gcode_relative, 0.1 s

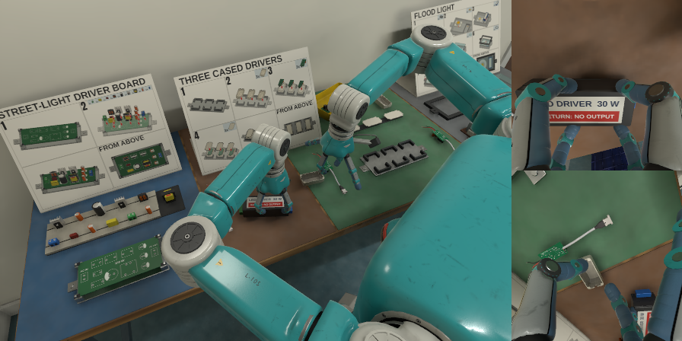R 384 -130 89, 8 0 -100, 17 98 1, 31, tips 0 -22 123, 96 0 109, 0 22 123, -96 0 109. L 446 38 40, -1 0 -100, -1 -100 0, 62, tips 0 37 122, 38 0 122, 0 -39 122, -39 0 123. Base. Camera 96 412 713, 51 -46 -73, -71 -70 -5

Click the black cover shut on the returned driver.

T1 G91 G1 X0.0 Y0.0 Z0.0 A0.0 B0.0 C0.0 S31.6
T2 G91 G1 X0.0 Y0.0 Z0.0 A0.0 B0.0 C0.0 S47.2
